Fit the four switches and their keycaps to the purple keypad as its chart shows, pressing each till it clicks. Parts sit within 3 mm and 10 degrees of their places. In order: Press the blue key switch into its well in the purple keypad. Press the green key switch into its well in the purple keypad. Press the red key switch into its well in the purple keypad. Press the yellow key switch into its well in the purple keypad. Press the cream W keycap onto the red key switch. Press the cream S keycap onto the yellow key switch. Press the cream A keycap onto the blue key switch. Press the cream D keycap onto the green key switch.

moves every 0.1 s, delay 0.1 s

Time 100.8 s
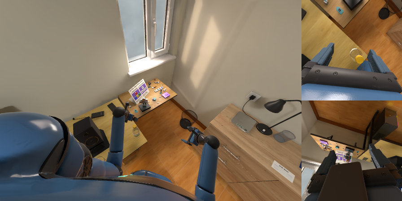C549 R566688328472580553447533422094e553655224 L458684360514591538594500465094e451655262

hold
L500498500
L500495500
L500490499
L500485499
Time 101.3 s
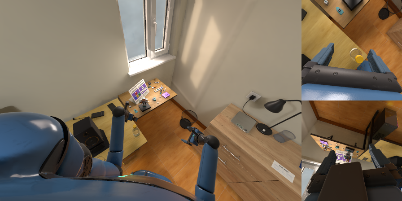C549 R566688328472580553447533422094e553655224 L458682360514592538594500465094e451655262

L502479498502503499500
L503473495504507498500
L503476494506509497500
L503486495507507497500
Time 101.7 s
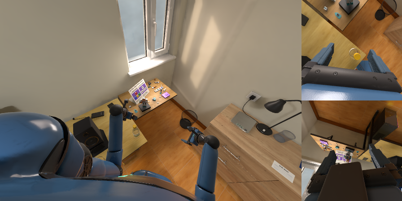C549 R566688328472580553447533422094e552655224 L459672358518589541591500459094e450655263

L503494497506505497500
L501498498504503498500
L500499499502501499500
hold
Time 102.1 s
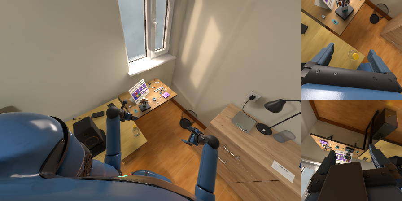C549 R566688328472580553447533422094e553655224 L460670357524585546588500453094e451655259

hold
hold
B502499501
L500500500 B504498504
B507496506
